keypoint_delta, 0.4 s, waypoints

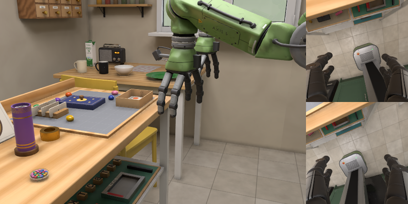R 188 230 1101, -4 100 0, 64 3 76, 126, tips 18 -74 147, 18 74 147, -18 74 147, -18 -74 147. L 76 230 757, 0 100 4, 60 -3 80, 118, tips 18 67 147, 18 -67 147, -18 -67 147, -18 67 147. Base. Camera 377, 0 29 96, 100 0 0

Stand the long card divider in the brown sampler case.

R500500500 L500500500435500497564500502t500488500i500518500m500518500r500482500
